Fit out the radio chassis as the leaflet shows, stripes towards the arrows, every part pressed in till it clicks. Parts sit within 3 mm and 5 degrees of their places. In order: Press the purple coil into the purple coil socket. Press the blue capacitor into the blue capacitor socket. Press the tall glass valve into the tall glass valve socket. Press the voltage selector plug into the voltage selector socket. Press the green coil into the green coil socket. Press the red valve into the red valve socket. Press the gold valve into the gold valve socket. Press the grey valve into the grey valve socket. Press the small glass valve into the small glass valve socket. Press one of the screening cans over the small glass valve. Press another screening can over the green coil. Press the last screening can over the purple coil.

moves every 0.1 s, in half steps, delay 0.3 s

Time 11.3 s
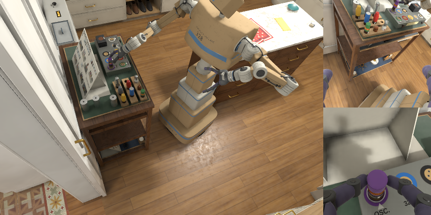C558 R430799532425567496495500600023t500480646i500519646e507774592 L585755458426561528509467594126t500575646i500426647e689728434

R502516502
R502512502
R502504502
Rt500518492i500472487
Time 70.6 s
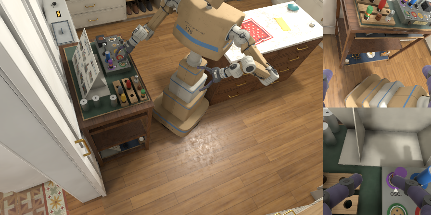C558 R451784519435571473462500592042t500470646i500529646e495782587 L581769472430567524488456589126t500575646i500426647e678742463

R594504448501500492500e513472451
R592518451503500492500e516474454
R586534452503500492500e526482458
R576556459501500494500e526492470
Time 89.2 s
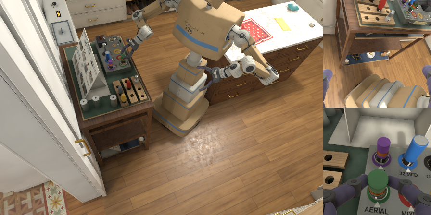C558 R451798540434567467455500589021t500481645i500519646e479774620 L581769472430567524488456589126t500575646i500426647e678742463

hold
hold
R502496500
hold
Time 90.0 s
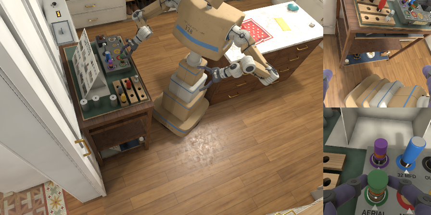C558 R451798540433567467456500590021t500481645i500519646e479774620 L581769472430567524488456589126t500575646i500426647e678742463

R502506502498498500500
R502514502498496500500
R502514502
R502512502
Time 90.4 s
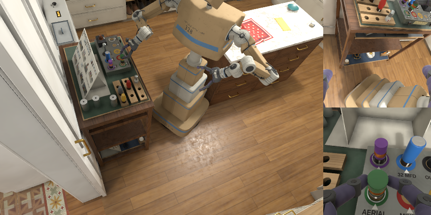C558 R451798540434567466455500589021t500481645i500519646e479775621 L581769472430567524488456589126t500575646i500426647e678742463

R502512502
R502510502
R502512502
R502516502
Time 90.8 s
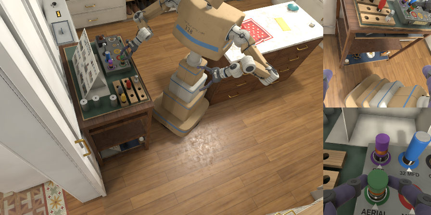C558 R451802540434567465454501589021t500481645i500519646e481777622 L581769472430567524488456589126t500575646i500426647e678742463

R502510502
hold
hold
hold
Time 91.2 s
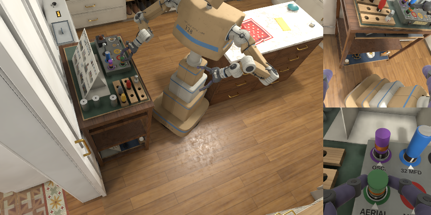C558 R451804540434567465454501589021t500482645i500519646e483778622 L581769472430567524488456589126t500575646i500426647e678742463

R502508502
R502514502
R503516505
R503520505
R501522504
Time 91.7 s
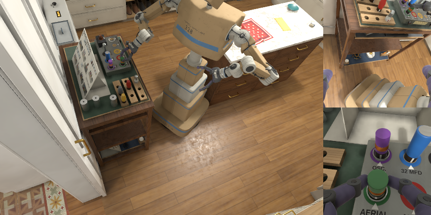C558 R451805540434566465454501589021t500482645i500520646e483779622 L581769472430567524488456589126t500575646i500426647e678742463

hold
hold
R502510502
R502500502
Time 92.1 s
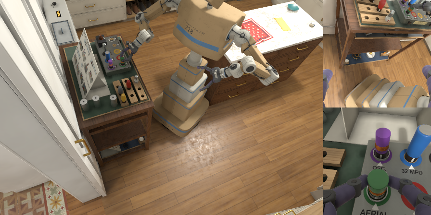C558 R451805540433565464454501589021t500482645i500520646e484779622 L581769472430567524488456589126t500575646i500426647e678743463

R502496502
R502492502
hold
hold
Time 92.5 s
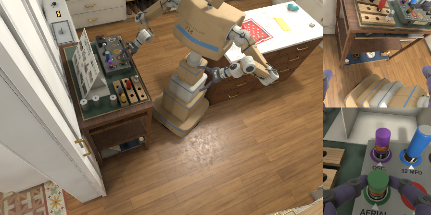C558 R451805540434566465454501589021t500482645i500520646e483779622 L581769472430567524488456589126t500575646i500426647e678743463

R502496502t500525487i500462479
R502498502t500509497i500485495
R502500502t500499500i500501500
Rt500497500i500503500
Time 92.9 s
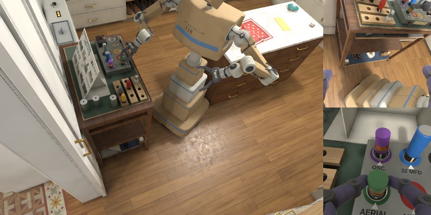C558 R451805540434567465454501589021t500482645i500520646e483778622 L581769472430567524488456589126t500575646i500426647e678742463

Rt500496500i500504500
Rt500493500i500506500
hold
Rt500497501i500503500
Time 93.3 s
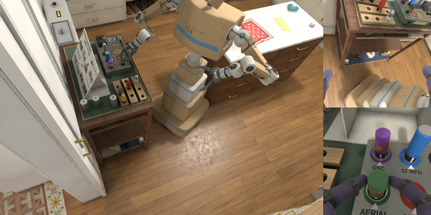C558 R451805540434567465454501589029t500478645i500523646e483779622 L581769472430567524488456589126t500575646i500426647e678742463

R503498505
hold
R504498503
hold
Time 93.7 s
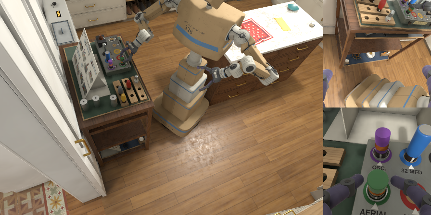C558 R451805540434567465454501589039t500472646i500527646e483779622 L581769472430567524488456589126t500575646i500426647e678742463

hold
hold
R504472499
R508452489t500501500i500499500
R523452459500498500500
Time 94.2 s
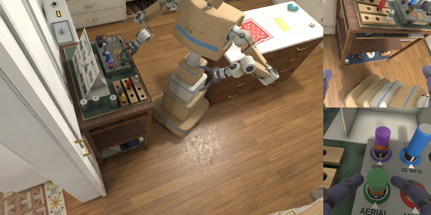C558 R451805540434567465454501589038t500472646i500527646e483778622 L581769472430567524488456589126t500575646i500426647e678742463

R543468430
R552480412
R555490406500498500500
R557496404
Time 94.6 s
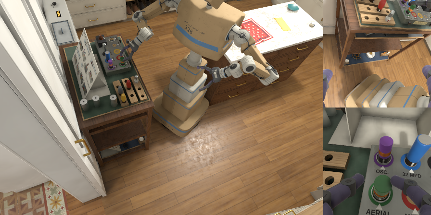C558 R454798534434567465453501588037t500473646i500527646e478773613 L581769472430567524488456589126t500575646i500426647e678742463

R557496404500496498500
R555496408
R551500416498496500500
R539510438
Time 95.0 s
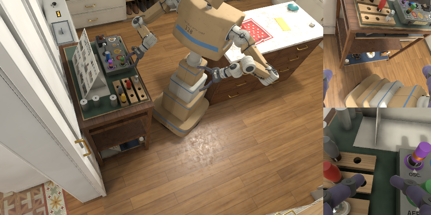C558 R465796514434567465453500588037t500473646i500527646e483772591 L581769472430567524488456589126t500575646i500426647e678742463

R525518462
R511514486
hold
hold
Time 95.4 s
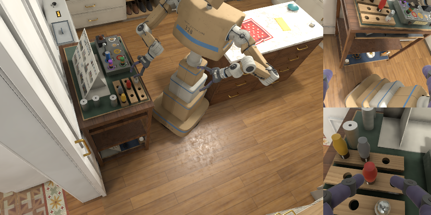C558 R474798497435567464451500587037t500473646i500527646e491772578 L581769472430567524488456589126t500575646i500426647e678742463

hold
R500498502
hold
R494504499
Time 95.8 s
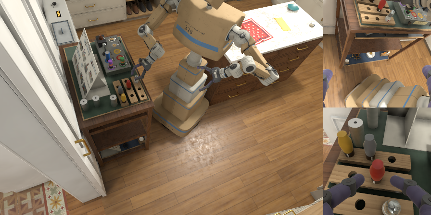C558 R475799496435567463451500587037t500473646i500527646e491773578 L581769472430567524488456589126t500575646i500426647e678742463

R483514493
R474522487500498500500
R466528484
R468528484
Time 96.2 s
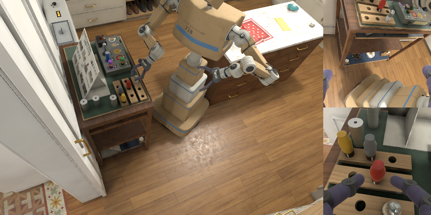C558 R474801495435567463451500587037t500473646i500527646e493774578 L581769472430567524488456589126t500575646i500426647e678742463

R473524489
R485514493t500505500i500496500
R492506499
Rt500505500i500496500
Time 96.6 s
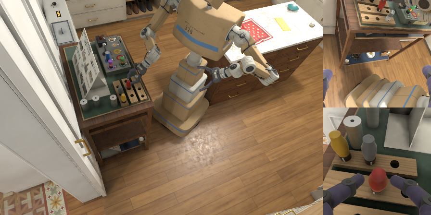C558 R467807491436567463451500587037t500473646i500527646e497778577 L581769472430567524488456589126t500575646i500426647e678742463

Rt500505500i500496500
Rt500505500i500496500
R499498504t500505500i500496500
Rt500505500i500496500
